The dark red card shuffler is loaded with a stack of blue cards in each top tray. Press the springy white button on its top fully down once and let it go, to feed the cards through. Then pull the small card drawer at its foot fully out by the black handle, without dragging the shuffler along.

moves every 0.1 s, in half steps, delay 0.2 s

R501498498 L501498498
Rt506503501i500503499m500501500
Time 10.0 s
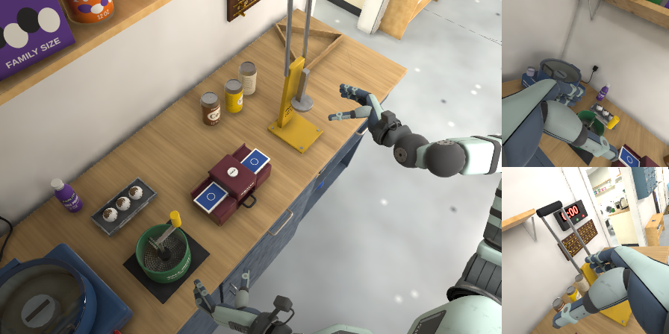C558 R558664396411526537539502592081t513490603i518589604m503590605r489590602e651652356 L494688301480531593596489525081t513510603i518411604m503411605r489410602e520661203

Rt531522501i501508497m500508499r500503499
Rt549548489i503521488m500519496r499511496
Rt543570472i504527481m500530487r497524487
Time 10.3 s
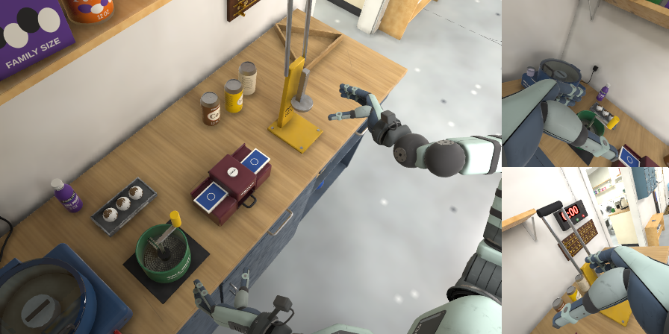C558 R558664396411526537539502592081t513490603i518589604m503590605r489590602e651652356 L494688301480531593596489525081t513510603i518411604m503411605r489410602e520661203

Rt511576460i504523481m500529483r496526483 L504500498
Rt490555468i502514486m500516489
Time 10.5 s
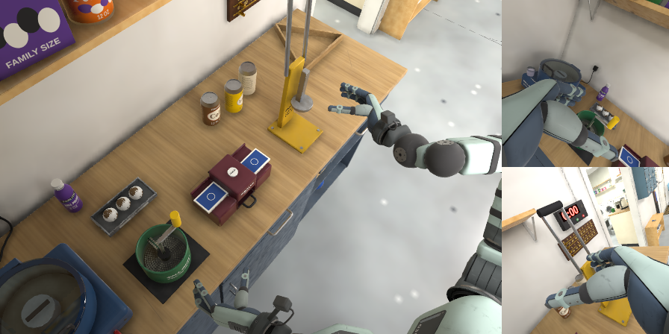C558 R558664396411526537539502592077t541508604i519597601m503598604r489594601e651652356 L494688301480531593596488525081t513510603i518411604m503411605r489410602e520661203

Rt483530482i501503497m501508493r499507493
Rt488510496i499499501
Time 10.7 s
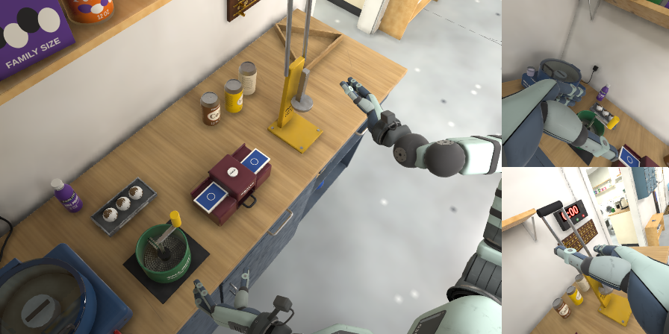C558 R558664396411526537539502592049t567556581i521615588m503619595r487611592e651652356 L494688301480531593596488525081t513510603i518411604m503411605r489410602e520661203

Rt494496505i494479516m500481512r500491508
Rt492482510i492451523m499440514r502457517
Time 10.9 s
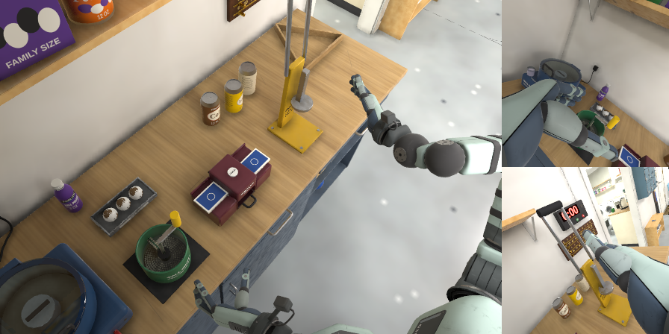C558 R558664396411526537539502592027t555582565i522618584m503625590r486619585e651652356 L494688301480531593596489525081t513510603i518411604m503411605r489410602e520661203

Rt485470509i494433517m501416487r505424498
Rt475462500i497446506m502433463r506427465
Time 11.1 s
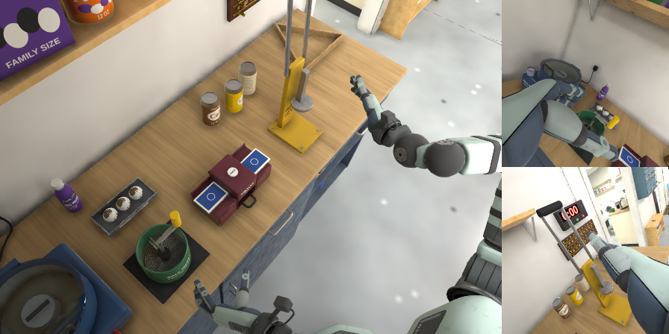C558 R558664396411526537539502592022t550584566i520614589m504623591r486617586e651652356 L494688301480531593596489525081t513510603i518411604m503411605r489410602e520661203

Rt477469495i500469499r503457456
Ri500488498r501488472
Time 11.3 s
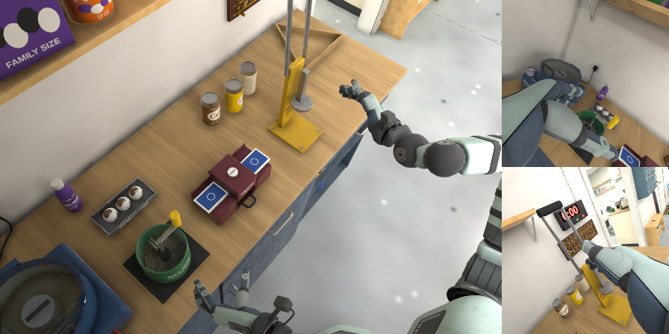C558 R558664396411526537539502592000t542570574i514575607m502569602r489576601e651652356 L494688301480531593596489525081t513510603i518411604m503411605r489410602e520661203

Rt492490496i500495499m500498494
Rt497496499m500500496r500500496
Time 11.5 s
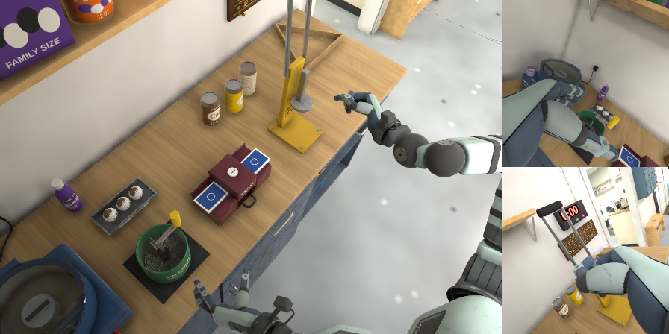C558 R558664396411526537539502592000t527548571i514548606m505538570r491534567e651652356 L494688301480531593596489525081t513510603i518411604m503411605r489410602e520661203

R497506498501498498500t498497499i501496499m500500497 L502502504499500502500
R487518498505494496500 L502510511498502503500
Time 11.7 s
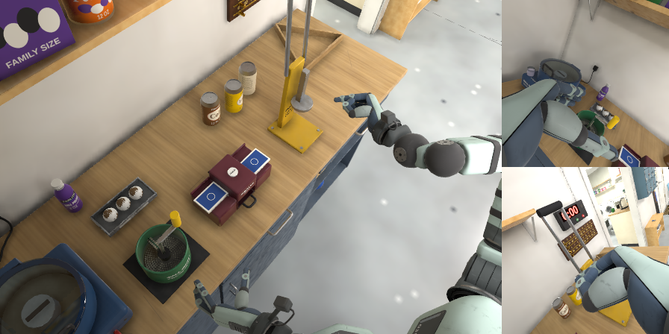C558 R558664396411526537539502592000t521541569i514545606m505537566r492533559e651652356 L494688301480531593596489525081t513510603i518411604m503411605r489410602e520661203

R469536499510490492500 L503522521496506507500
R452552497512486489500 L502532530492508509500
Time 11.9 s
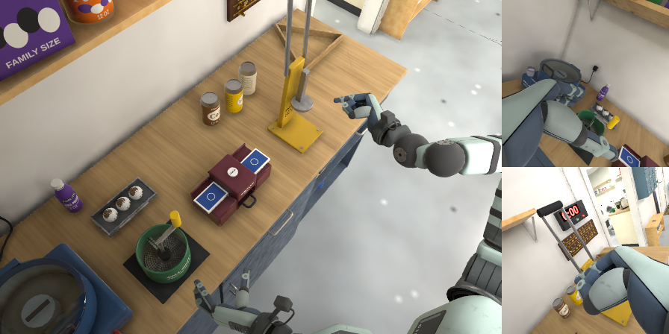C558 R557665396411526537538502592000t519538568i514543605m505537563r491533557e651652356 L494688301480531593596489525081t513510603i518411604m503411605r489410602e520661203

R440566496515482484500 L501540539490508512500
R433574496518478483500 L501546546488510514500
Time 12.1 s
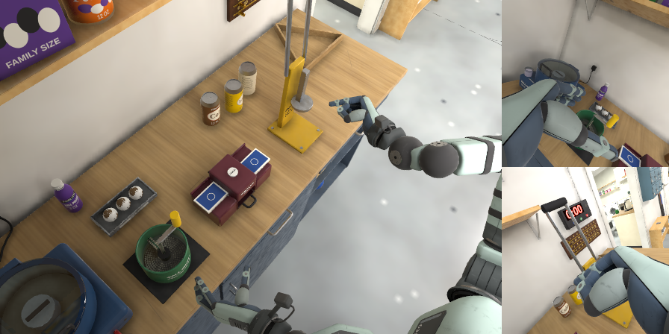C558 R554669396410527534535498594000t518537568i515541605m505537562r491533556e649653357 L494691303481532593597492523081t513510603i518411604m503411605r489410602e519661205

R432576498518478483500 L503550550488512514500
R432576498518478483500 L505550551489512517500
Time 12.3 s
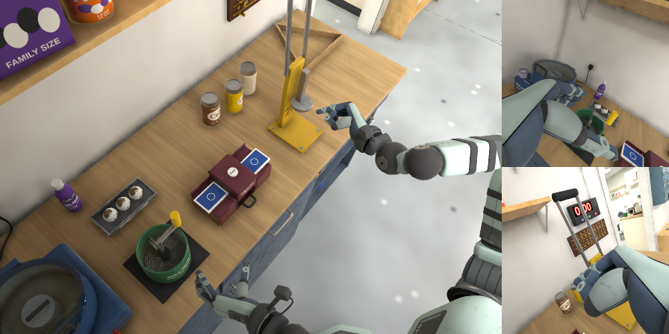C558 R547676396410531530529490595000t518537568i515541605m505537562r491533556e645655359 L494695308482535592598497520081t513510603i518411604m503411605r489410602e517661210

R431576495518478483500 L504552553489512517500
R431576495518478483500 L504554553487512516500
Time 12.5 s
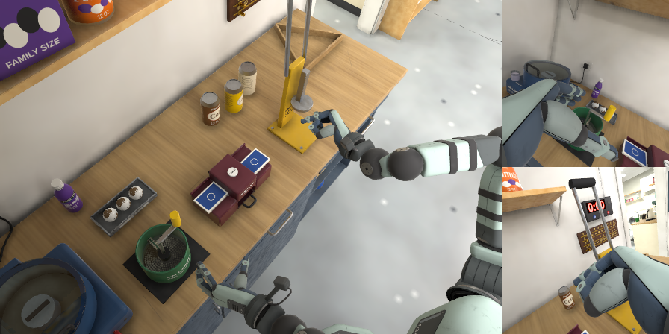C558 R539685395410535525520482596000t518537568i515541605m505537562r491533556e640658362 L494701313484539591599503516081t513510603i518411604m503411605r489410602e515662216

R431576495519478482500 L504554553486512517500
R431574495519478482500 L504554553486512517500
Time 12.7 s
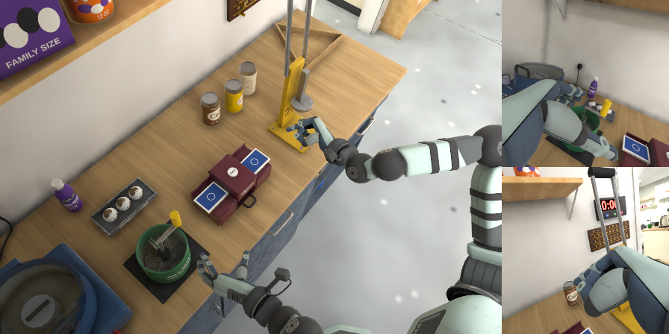C558 R533691395410538522513476596000t518537568i515541605m505537562r491533556e635661364 L494705318485541590599508512081t513510603i518411604m503411605r489410602e513663222

R432572494518478483500 L504552553487512516500
R434570495518478483500 L504552553487512516500
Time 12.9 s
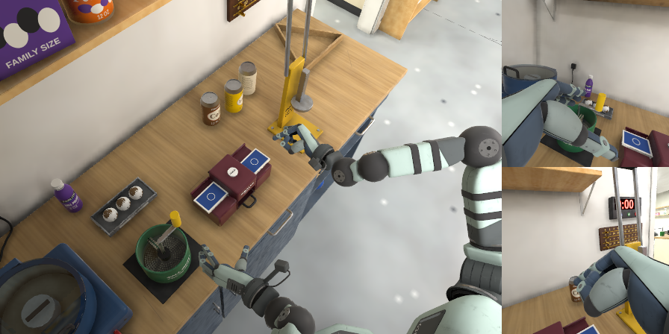C558 R524702395412544516501467594000t518537568i515541605m505537562r491533556e629664365 L494713326487546588598517506081t513510603i518411604m503411605r489410602e512666229

R440566496518478483500 L505552551489512517500
R452558497515480484500 L504550548487512516500e497526551
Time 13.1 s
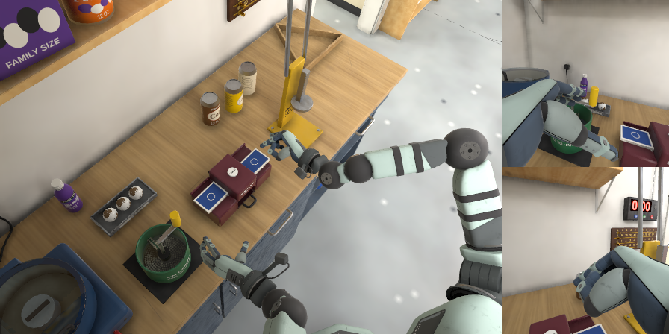C558 R516710395414549513491461591000t518537568i515541605m505537562r491533556e622667365 L494719332488549586597523501081t513510603i518411604m503411605r489410602e511668235

R460556500510486488500 L503544545488510514500
R463564505505492496500 L505538539491510513500
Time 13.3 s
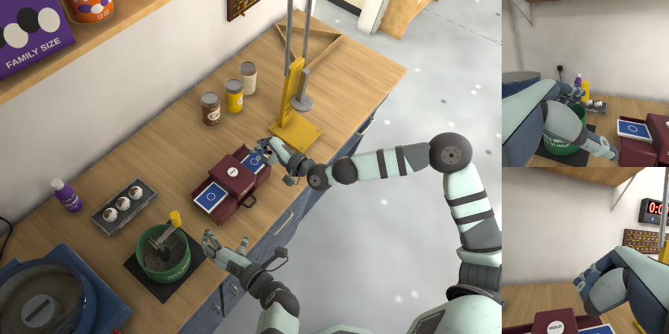C558 R509718394416554510481455587000t518537568i515541605m505537562r491533556e615670364 L495725338489552584596529495081t513510603i518411604m503411605r489410602e511671241

R471562507 L503530531493508510500
R483546508 L502522523496506507500
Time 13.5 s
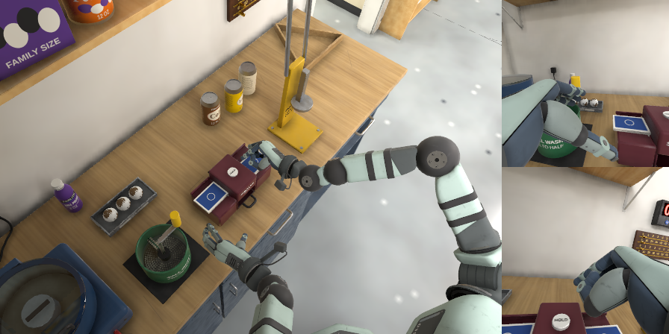C558 R504724394419558507474452584000t518537568i515541605m505537562r491533556e610673363 L495731343489556582594533490081t513510603i518411604m503411605r489410602e511673246

R493524503 L502512511
L503502502499500502500
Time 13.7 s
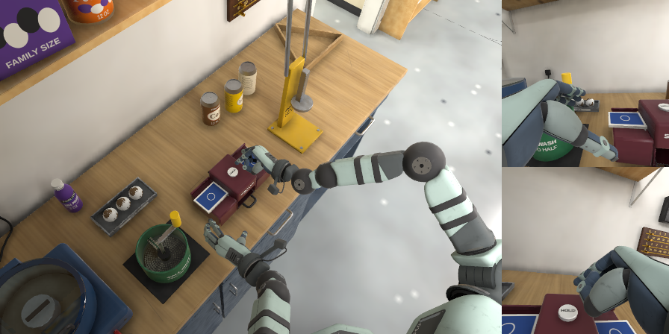C558 R500732396419558507472452583000t518537568i515541605m505537562r491533556e605678363 L495734347489558581592537486081t513510603i518411604m503411605r489410602e512674250

R504498498
L502498497500500500500
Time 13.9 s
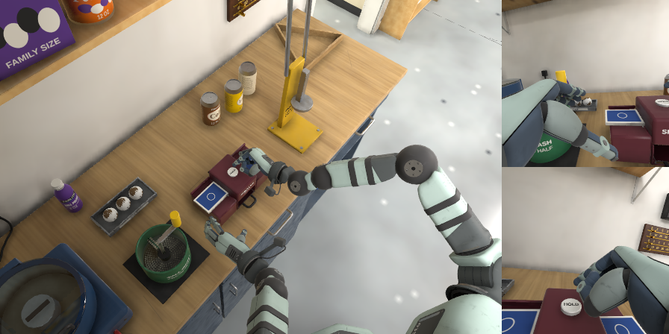C558 R499735396419558506473452583000t518537568i515541605m505537562r491533556e603681363 L495736349490558581591538484081t513510603i518411604m503411605r489410602e512675252

hold
hold
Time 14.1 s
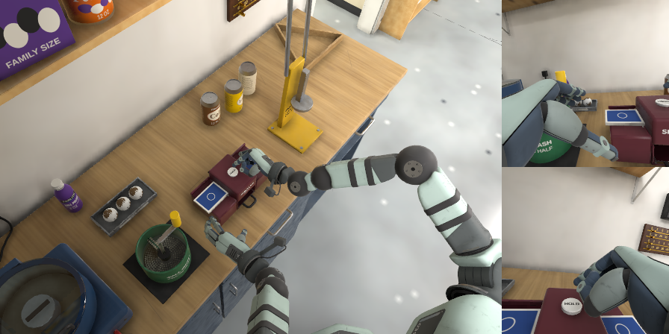C558 R499735396419558507473452583000t518537568i515541605m505537562r491533556e603681363 L495736349489559580591538485081t513510603i518411604m503411605r489410602e512675252

hold
hold
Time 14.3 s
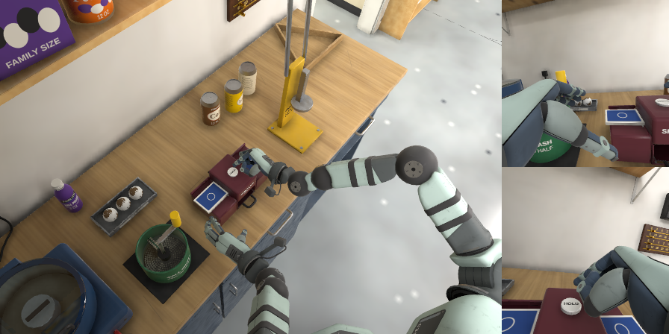C558 R499735396419558507473452583000t518537568i515541605m505537562r491533556e603681363 L495736349489559580591538484081t513510603i518411604m503411605r489410602e512675252

R503496495 L503496495
hold
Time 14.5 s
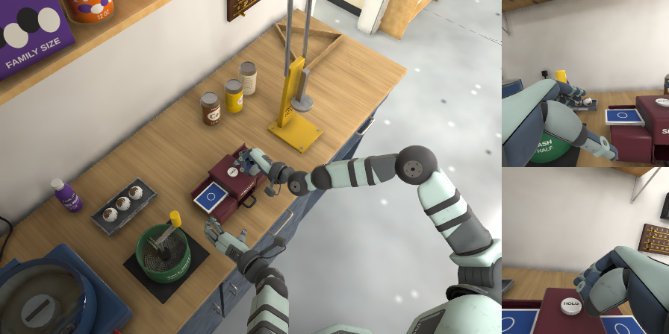C558 R499735396419558507473452583000t518537568i515541605m505537562r491533556e603681363 L495736349489559580591538484081t513510603i518411604m503411605r489410602e512675252

hold
hold
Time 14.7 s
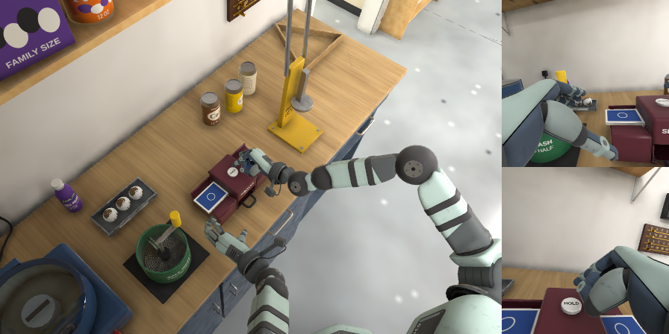C558 R499735396419558507473452583000t518537568i515541605m505537562r491533556e603681363 L495736348489559580591538484081t513510603i518411604m503411605r489410602e512675252

R500514500
R497530498
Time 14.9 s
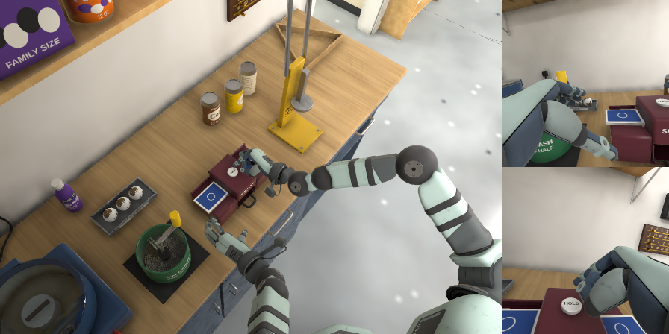C558 R499735396419558507473452583000t518537568i515541605m505537562r491533556e603681363 L495736348489559580591538484081t513510603i518411604m503411605r489410602e512675252

R497536498500502500500
R498532499
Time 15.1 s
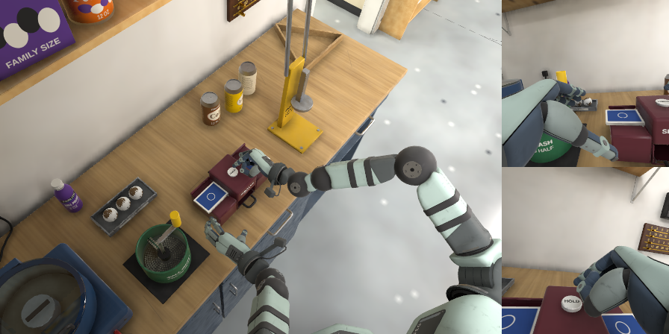C558 R499737396419558507473452583000t518537568i515541605m505537562r491533556e603682363 L495736348489559580591538484081t513510603i518411604m503411605r489410602e512675252

R501528498
R502522497
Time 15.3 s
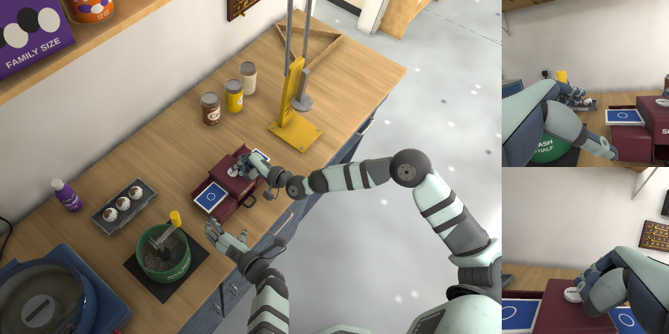C558 R499741396419558507474452584000t518537568i515541605m505537562r491533556e601684363 L495736348489559580591538484081t513510603i518411604m503411605r489410602e512675252

R502510497
hold
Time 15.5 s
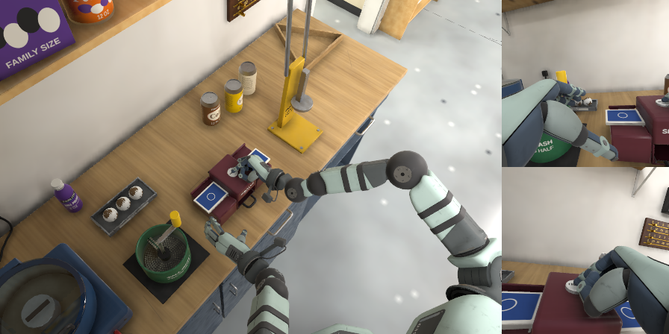C558 R498744396419558507474452584000t518537568i515541605m505537562r491533556e600687363 L495736348489559580591538484081t513510603i518411604m503411605r489410602e512675252

hold
Ri500498499
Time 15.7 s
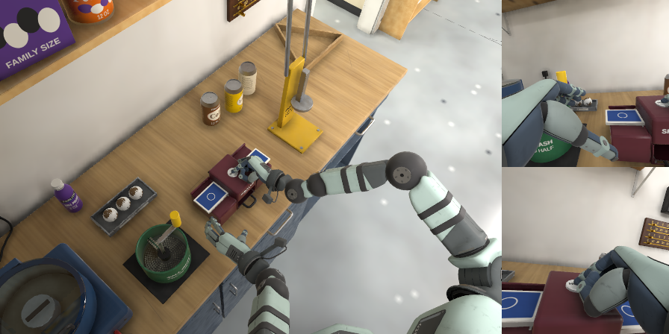C558 R499745396418557508474452584000t518537568i515541605m505537562r491533556e600687363 L495736348489559580591538484081t513510603i518411604m503411605r489410602e512675252

Lt515493502i501494498m500497500
Lt540468497i502483491m500486497r499494498
Lt550442483i503476485m500477493r498483492
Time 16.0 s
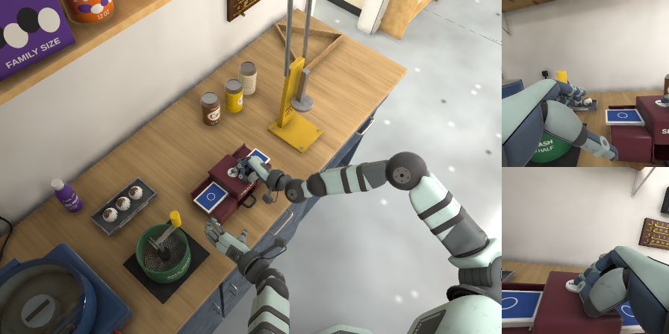C558 R499744396418557508474452584000t518537568i515542605m505537562r491533556e600687363 L495736348489559580591538484081t513510603i518411604m503410605r489410602e512675252

Ri500496499 Lt533425466i504474480m500471487r497478488
Lt501430462m500478487r497477484
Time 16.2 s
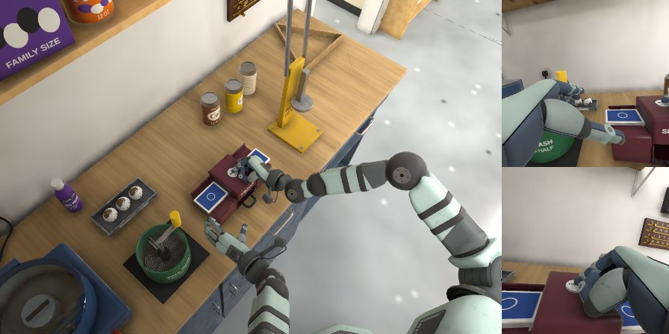C558 R498744396418557508474452584000t518537568i515542605m505537562r491533556e600687363 L495736348489559580591538484081t529503605i518406602m503406605r489409602e512675252

Ri500495498 Lt485455473r498487491
Ri500497499 Lt483477487i500497497m500492492r499492493
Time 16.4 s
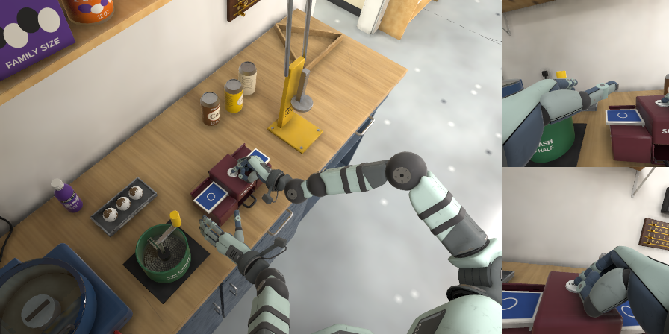C558 R498744396418557508474452584000t518537568i514542605m505537562r491533556e600687363 L495736348489559580591538484059t565460591i521389592m503388599r488395596e512675252

Ri500497499 Lt492496499i497508507m500501501
Ri500496499 Lt495509507i492533521m500531515r500519512
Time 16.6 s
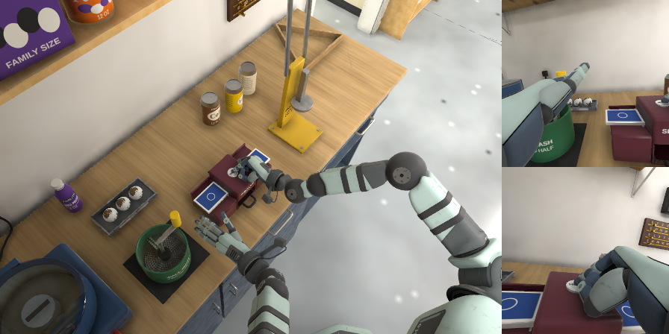C558 R498744396418557508474452584000t518537568i514541605m505537562r491533556e600687363 L495736348489559580591538484027t555418565i522382584m503376591r486382586e512675252

Lt490523511i492560523m500574507r503560513
Lt481533507i496567512m502580476r505582484
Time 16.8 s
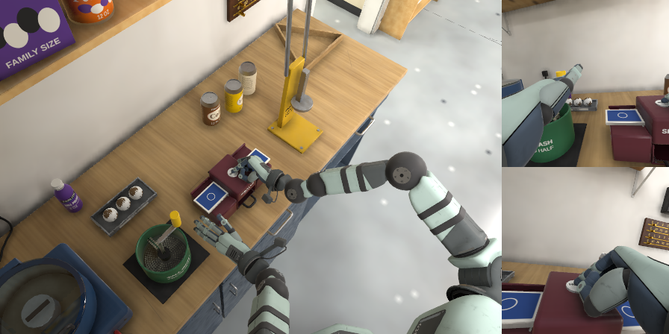C558 R498744396418557508474452584000t518537568i514541605m505537562r491533556e600687363 L495736348489559580591538484024t551415563i521383585m503374589r486381585e512675252

Lt472538497i499546502m502556461r505564461
Lr503528459
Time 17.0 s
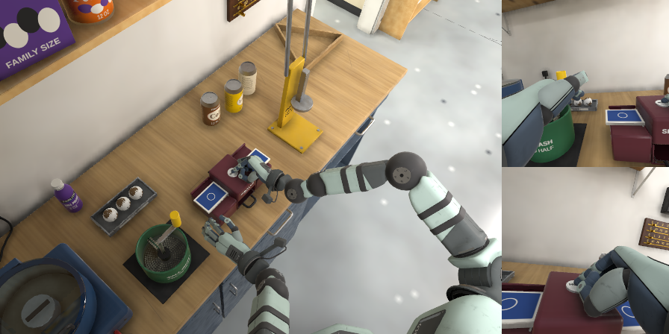C558 R498744396418557508474452584000t518537568i514541605m505537562r491533556e600687363 L495736348489559580591538484000t544429573i514422607m503426604r487420601e512675252

Lt487516496r501505479
Lt495506498m500501494
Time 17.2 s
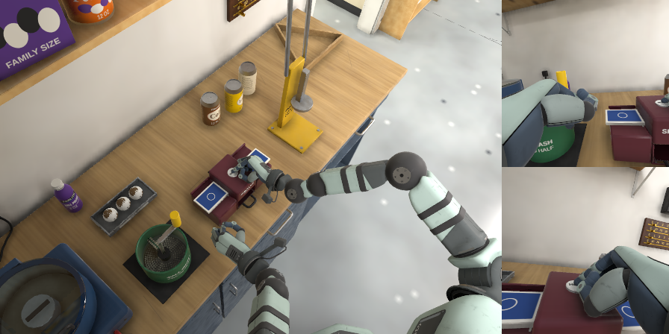C558 R498744396418557508474452584000t518537568i514541605m505537562r491533556e600687363 L495736348489559580591538484000t528451571i514453606m505461572r491465569e512675252

Lt497503499i501504499r500500497
hold
